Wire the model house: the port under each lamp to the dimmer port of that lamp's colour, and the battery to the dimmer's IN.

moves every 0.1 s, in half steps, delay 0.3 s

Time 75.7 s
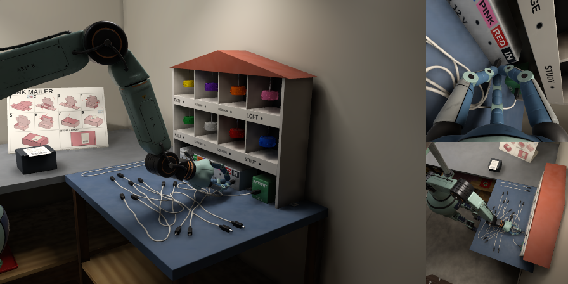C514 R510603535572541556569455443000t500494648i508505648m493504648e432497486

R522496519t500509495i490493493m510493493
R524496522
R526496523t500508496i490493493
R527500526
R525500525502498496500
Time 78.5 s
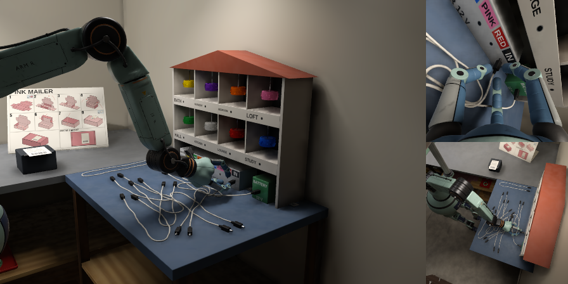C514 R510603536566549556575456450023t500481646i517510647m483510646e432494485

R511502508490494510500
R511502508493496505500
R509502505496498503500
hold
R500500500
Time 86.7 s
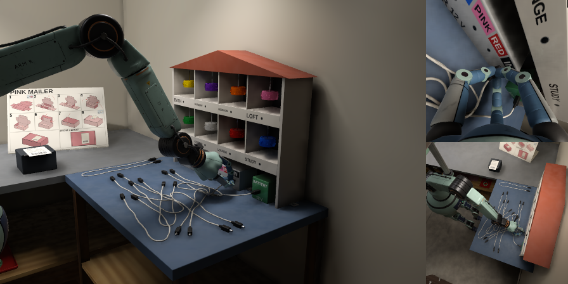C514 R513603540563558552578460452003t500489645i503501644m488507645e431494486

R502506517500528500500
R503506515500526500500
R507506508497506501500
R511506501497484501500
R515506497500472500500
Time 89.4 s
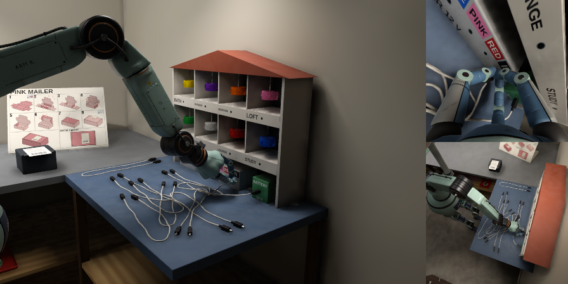C514 R515602541565558550576459449000t500490644i499500641m493510644e430494488

R475504480511500483500t500494502m492500502
R472502476514500483500t500498501i504502501m495498501
R477502479512500486500t500501500m498498500
R487502486507500492500m500499500
R496502495502500496500
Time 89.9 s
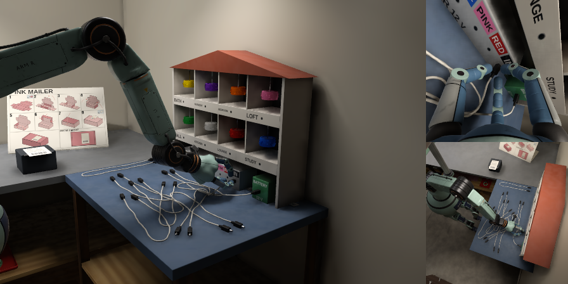C514 R510602537571545555571456445021t500481647i515508646m484510647e431495487

hold
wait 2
R502502501t500505500i496498500m504498500
R506504501
R506504501t500505500i496498500m504498500
R504502500t500505500i495498500m505498500
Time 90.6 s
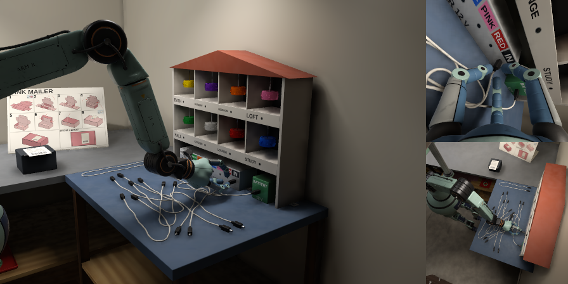C514 R509603536572541556569454444019t500483647i515508647m485509647e432497486

R504502500t500505500i496498500m504498500
R505502503t500505500i495497500m505497500
R509502505i495497500m505497500
R513502509t500499500i495497500m505497500
R517500511i495497500m500500499
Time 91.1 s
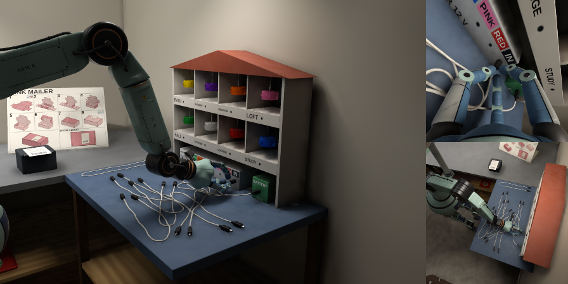C514 R510603536572541556569454444005t500491647i509506647m490506647e432498486

R517500511i494496499
R517498511t500502499i497498498m504498498
R520496513t500507497i492496494m510494495
R520498513
hold
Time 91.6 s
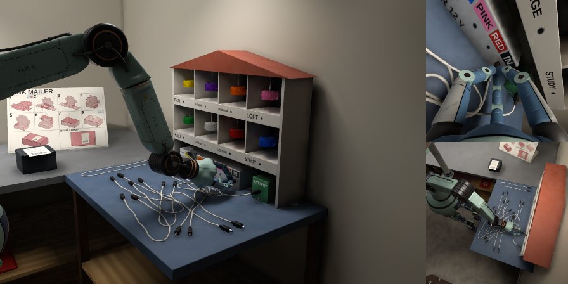C514 R512603538572541556569455444001t500490647i504502648m491505647e432499487

hold
hold
hold
R509500505t500506498i498498498m509496496
R499498497t500500499i505502500m502500498
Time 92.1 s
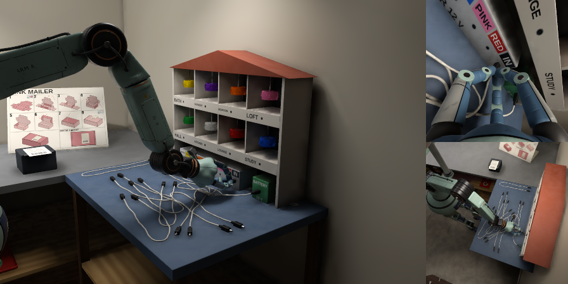C514 R512603538572542556570455444000t500489647i501502645m491504647e432498487

R486494488t500494500i512506502m495504500
R473488479500496500500t500492500i514508502m492505500
R459480475495480502500
R451478481492464502500
R451480489489456503500
R453488499488456505500i501500500
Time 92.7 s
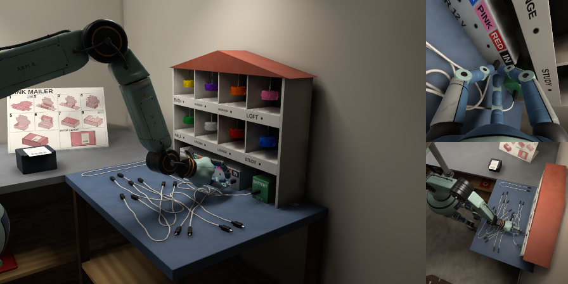C514 R508601535570541558571454446015t500483647i512507646m487508647e432493484

R455492503487454507500
R457494504487454507500
R458494507488454505500
R459496508488454505500
R459498509488454505500
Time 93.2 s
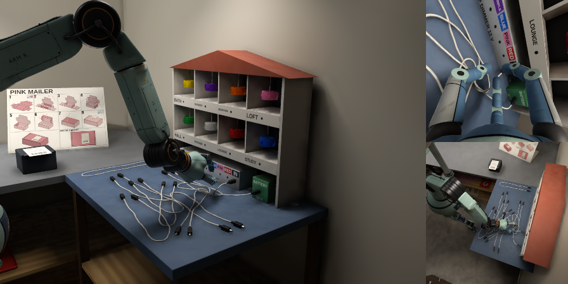C514 R494597534542551575587454483022t500481647i516509647m484509647e432486475

R454500509487454507500
R449506511485454506500
R446512512488458505500
R449520511494470503500
R459524508496486503500
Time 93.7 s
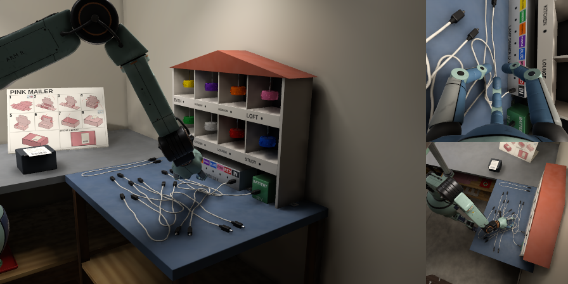C514 R481596536506560579587458525022t500481647i516509647m484509647e432485474

R477516506
R492506502500498500500
hold
hold
hold
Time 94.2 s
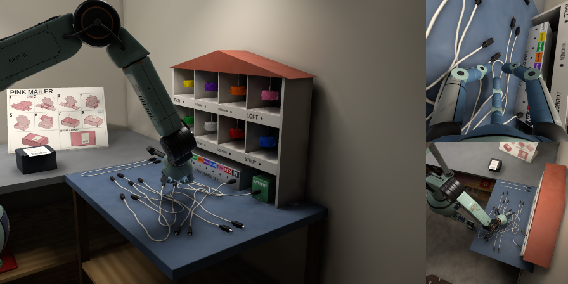C514 R470601538490564576582462543022t500481647i516509647m484509647e432487476

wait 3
R495502518500506500500
R489504537500512500500
R487512545500514500500
R489520542500512500500
R494524528500508500500
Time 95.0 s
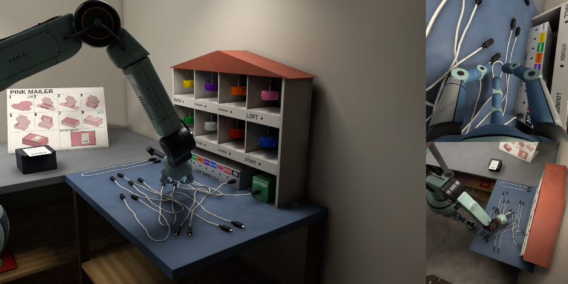C514 R469602542493564577584462539022t500481647i516509647m484509647e431487479

R498526512
R500526504
R499522502
R499512502
hold
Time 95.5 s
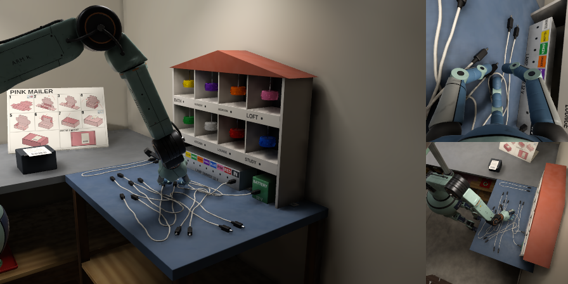C514 R468608548498564577586462534022t500481647i516509647m484509647e431491484

hold
Rt500497501m499499500
hold
Rt500496502
hold
Rt500495502m498499500
Rt500501502i496498500m503496500
Rt500503501m504497500
Rt500503501i496498500
R502506501t500499501i495497500m505497500
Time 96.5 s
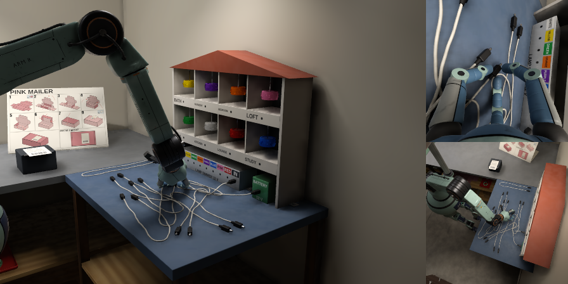C514 R467609548498564577586462534019t500483646i516509647m485510647e431492484

R502506501m500499500
Ri495497500
Ri495497500
Ri495497499
Ri495497499
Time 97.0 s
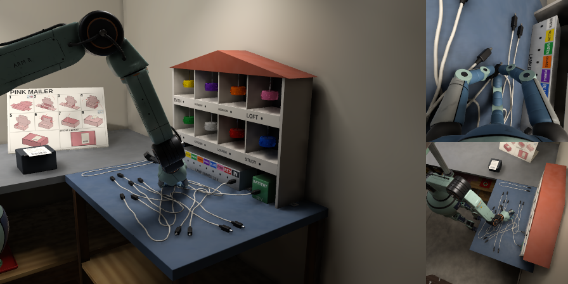C514 R467609548498564577586462534010t500487646i509505647m487509647e431492484

Rt500499500i498499499m501498499
Rt500503499i495497497m506495497
Rt500507497i490494493m511492494
Rt500509496i487493491m513491492
R502504501
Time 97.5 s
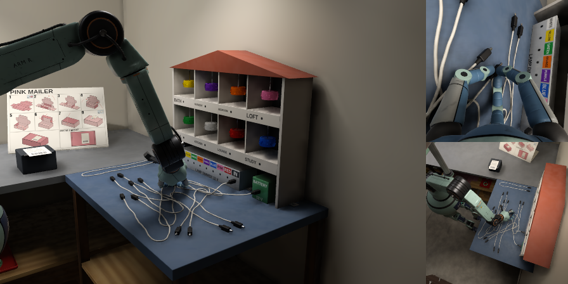C514 R467609548498564577586462534007t500487646i506503647m488509647e431492484

Ri487493492
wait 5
R500502500
R500490500
R500474500498502499500
R502460496500512500500t500507497i492496495m509493495
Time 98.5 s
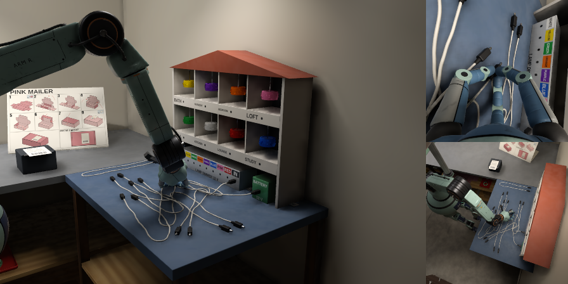C514 R468609549498564577586461534005t500487646i505502646m490508646e431492484

R507452495503524499500t500506498i495497497m507494496
R520458493504534497500
R530470491504538497500t500506497
R536482492504540497500
R539490491505540498500
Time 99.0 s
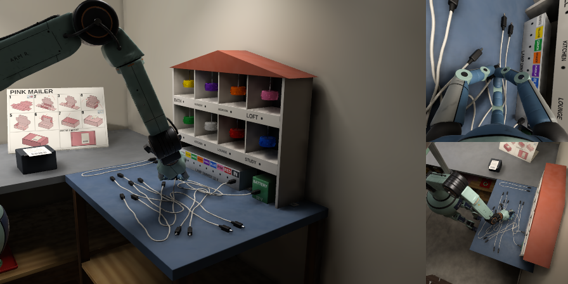C514 R470599548511563577590460519003t500487646i502501645m489508646e426482483

R539494491505540498500t500507497i494497496m508493495
R539496491504540497500t500506497m508494496
R539498491504542497500t500507497m509493495
R541500492504542497500t500508496i492496495m510492494
R546502491505542496500t500509495i491496494m511491493
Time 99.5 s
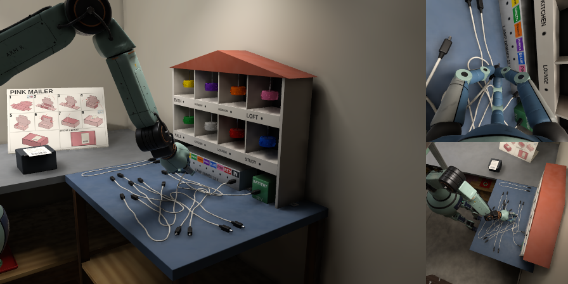C514 R480596545537560571590459487003t500487646i502501645m489508646e423479485

R550508491506540497500
R554520493504532497500
R557530499501524498500t500509496
R550528509
R535518515501504498500
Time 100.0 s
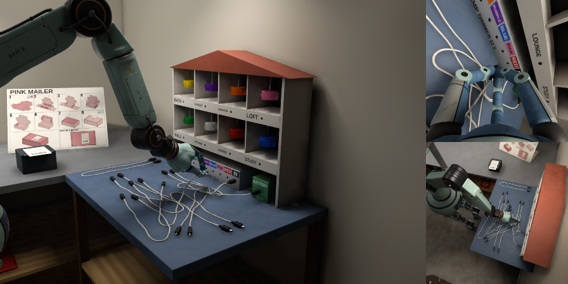C514 R493597542562556555578459454003t500487646i502501644m490508646e423484490

R519508510t500507496i494497496m509493494
Rt500506497i496498497m508494495
hold
hold
Rm507493496
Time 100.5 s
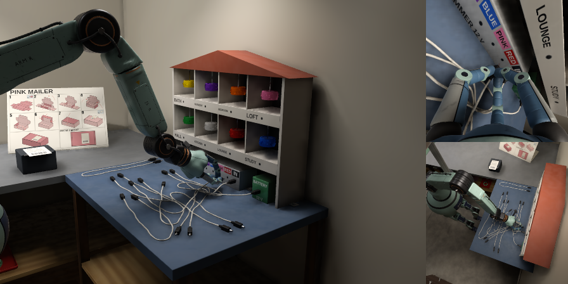C514 R503602544567555550574458447003t500487646i502501644m490508646e426490492

hold
hold
R503502506505502496500
R509504509509504491500
R510504510507504492500
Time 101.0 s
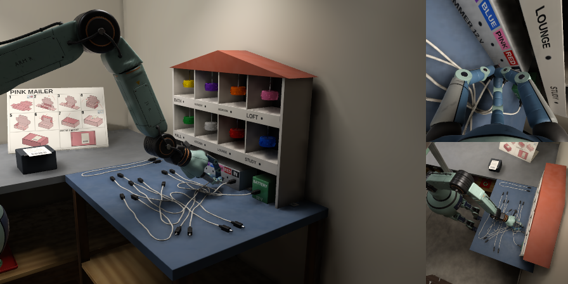C514 R503602544567555550574458447003t500487646i502501644m490508646e426490492

R510500507
R508500507
R507500504
hold
Rt500507497i495497498m509493494
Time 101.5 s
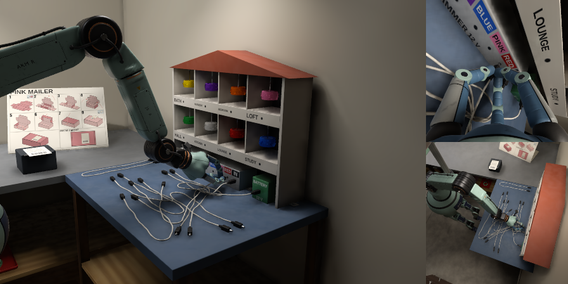C514 R505603546570550551571457444003t500487646i502501644m489508646e427494493

Rt500508496i494497497m511492493
Rt500509496i493496496m512491493
R504500502500498500500t500511495i491495494m514490491
R507502499500490500500t500514493i488493491m517488488
R510502499500484500500i487493491m518488488
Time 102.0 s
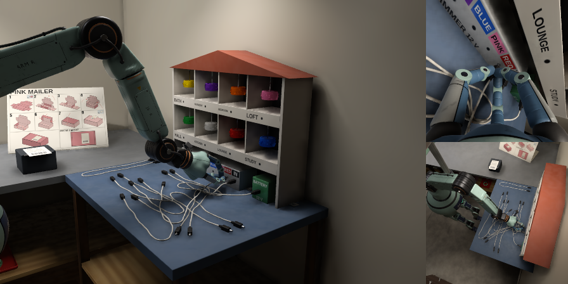C514 R506602546570550551571457444003t500487646i502500644m490508646e427494493

R505502503500496500500
R500502509500514500500
R499502515500524500500
R499502515500524500500
R503504506500506500500
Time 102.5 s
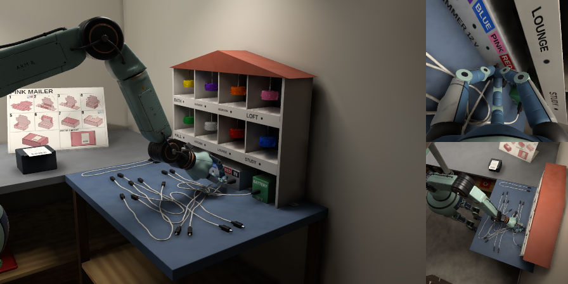C514 R506602546569550553573457447002t500488646i501500644m490508646e427494493

R510504499500484500500
R515504494500472500500
R515504494500472500500
R510504503500494500500
R502504513499516502500i486493490
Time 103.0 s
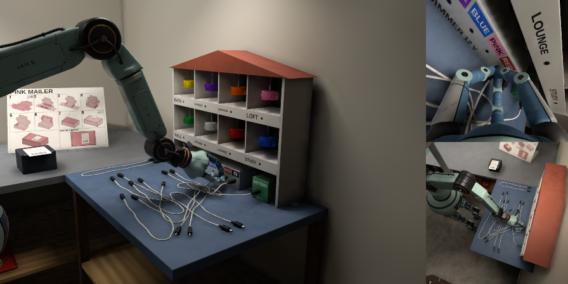C514 R506602547571549551571457444001t500488646i501500644m490508646e428495492

R499504518499528502500
R500504516500526500500
R502506505500506500500i490494492
R507506499500484500500
R512506495500472500500
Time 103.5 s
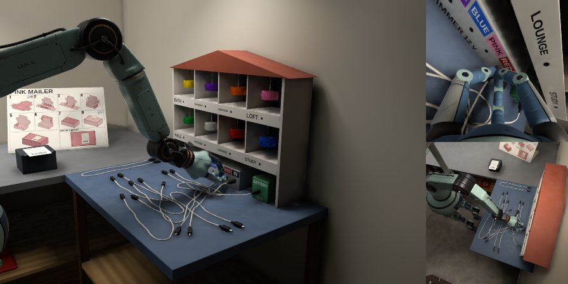C514 R507602548574549545566457439000t500490645i497499642m493510645e426495496

R511506492499472502500t500502502i508504506m494497502
R505506498499494502500t500501500i504502503m499495500
R500506504500514500500t500504498i501501501m502493498
R500506504500516500500t500506496i498499499m506492496
Rt500507497i495498497m508491495
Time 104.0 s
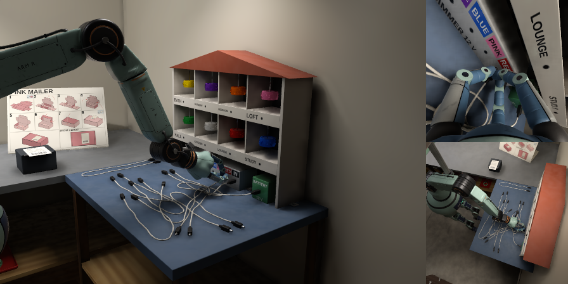C514 R508602548566549557575457450002t500488647i498499642m493510646e429496492

R502504501t500507497i494497497m508490495
Rt500508496i493497496m509490494
Ri492497495m509489493
Rt500510495i491496494m510489492
Ri490496494m511488492
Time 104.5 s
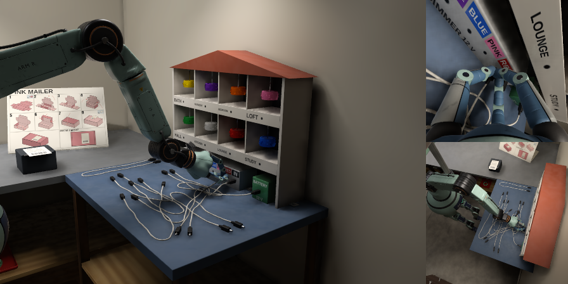C514 R508602548571549551570457444000t500489646i500498643m493509646e427496494

Rt500511495i489495493m512487491
Rt500509496i492496494m510490493
R502504501t500503498i497499498m503497498
R502502501t500499500i501500500m499501500
R501500498501498498500t500494500i514508502m493502500
R496502495502498496500i515509502m493500500
R486502488506498494500t500494501i513509503m494500501
R476502482507496492500t500497500i507505502m496499501
R475502480507496492500t500499500
R478500481506498494500
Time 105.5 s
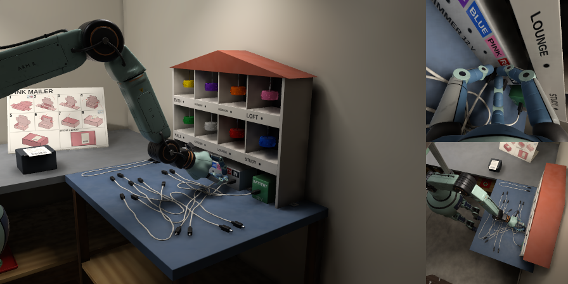C514 R507602547571546553570456444016t500483646i512506645m487510646e428496493

R486500488502498496500
Ri501501500
hold
hold
hold
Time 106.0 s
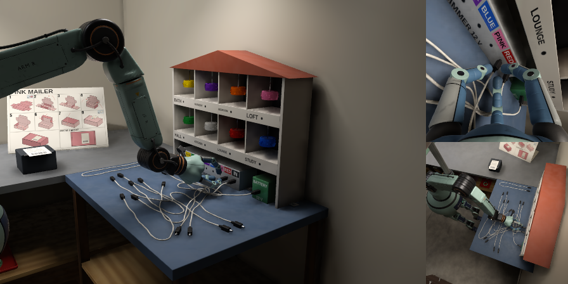C514 R502602543572541556569455444020t500482646i515509646m485509647e428495492

R502502501501500498500t500505500i496498500m504497500
R504504500
R506504501t500505500m504497500
R504504500t500505500i496498500m505497500
R504504500t500505500i496498500m505497500
R504502500t500505500i496498500m505497500
R509500505t500499500i496497500m505497500
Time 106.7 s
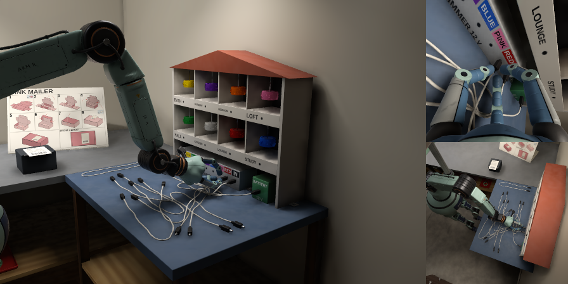C514 R503603544572541556569454444009t500488647i511507646m489506647e429497492

R513500509t500499500i496497500m501499499
R513500509i496497500
R512498511i495497500
R514496512i495497500
R517496514i494497499m501500500
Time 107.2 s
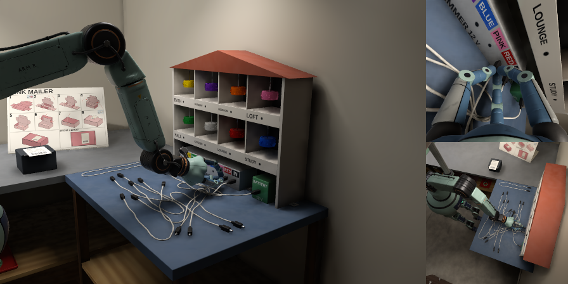C514 R505603544572541556569455444003t500489647i507504647m492504647e429498492

R517498514t500506497i492496494m509496495
R519498515
R520500513m509496496
hold
hold
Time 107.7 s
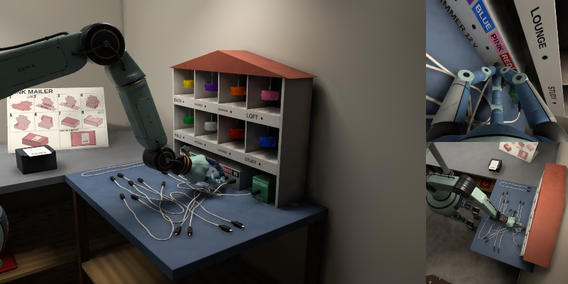C514 R506603546572541556569455444000t500489646i502501647m491504647e429498492

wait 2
R509498505t500505498i498498498m507497496
R499496497t500500499i505502500m501500498
R486492488501500498500t500495500i513507502m495504500
R473486479498496499500t500493500i515508502m493506500
R458480473495480502500m493505501
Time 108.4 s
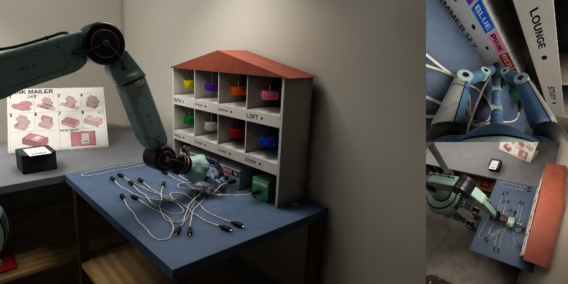C514 R505602545572541556569455444001t500488646i503502644m491504646e429497492

R448476474492466502500
R447480480491458504500
R449488486488454505500
R453494490487454507500
R454494493487452507500
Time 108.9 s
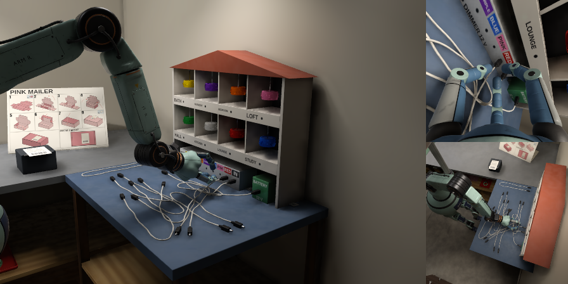C514 R494597540558545568580453462022t500481646i516509646m484509646e428488485

R454496493488452505500
R455496494488454505500
R454498498487454507500
R450500496485454506500
R444506495486454504500
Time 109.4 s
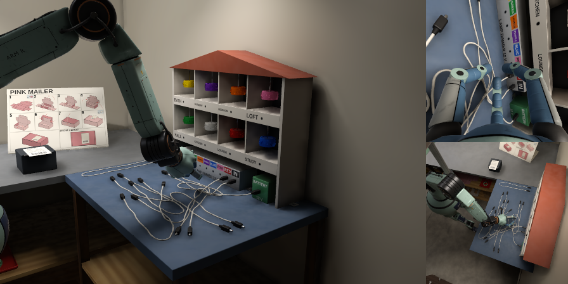C514 R479596538520556580589456508022t500481646i517509646m484509647e429482477

R439512494488458505500
R446520496493472505500
R458524498496486503500
R475518500
hold
